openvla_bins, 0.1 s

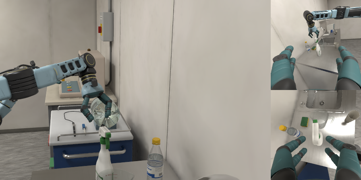R -140 99 1184, 29 94 -19, -91 21 -35, 50, tips 19 -34 131, 19 33 131, -19 33 131, -19 -33 131. L -433 -32 1486, 64 27 -72, -76 35 -54, 112, tips 19 66 131, 19 -66 131, -19 -66 131, -19 66 131. Camera 1607, 2 -97 -25

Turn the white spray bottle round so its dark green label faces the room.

131 137 126 128 127 128 69 128 135 126 128 117 125 128 117 125 128 139 125 128 128 128 128 128 128 255 128 128 128 128 128 128 128 128 128 128 128 128
